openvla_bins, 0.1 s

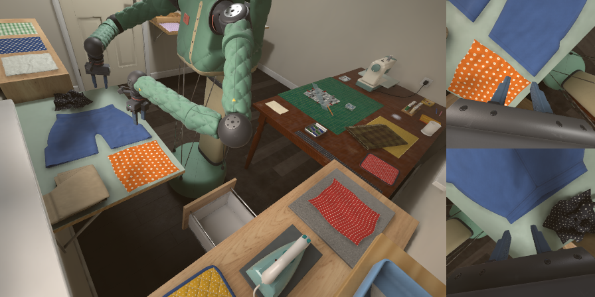R -680 -350 1240, -18 75 64, -96 2 -29, 42. L -408 -141 1090, -23 71 67, 42 -55 72, 42. Base. Camera 1663, 16 -71 -69

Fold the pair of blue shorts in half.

129 134 133 132 119 120 97 128 130 137 126 138 136 98 128 128 128
